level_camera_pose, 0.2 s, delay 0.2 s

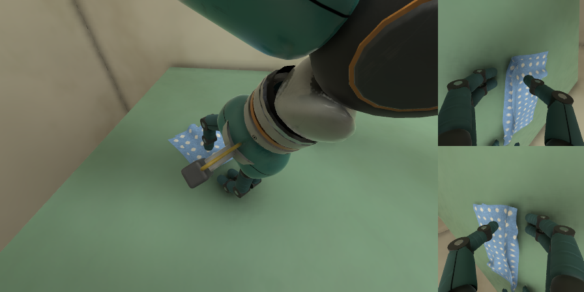R 187 209 314, -32 86 41, 52 52 -68, 45, tips 0 -30 145, 12 32 147, -12 32 147. L 0 208 170, -32 85 41, -52 -52 68, 44, tips 0 30 146, 12 -31 147, -12 -31 147. Base. Head 7 46. Camera 242, 0 72 70, 100 0 0
R547552329468586541552552432045t500500500i500500500m500500500 L500552293468585541448448568044t500500500i500500500m500500500 B500500500 E500500

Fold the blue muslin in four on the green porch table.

R548549326470587539553550431043t500499500i500498500m500498500 L502549290470587539447450569043i500502500m500501500
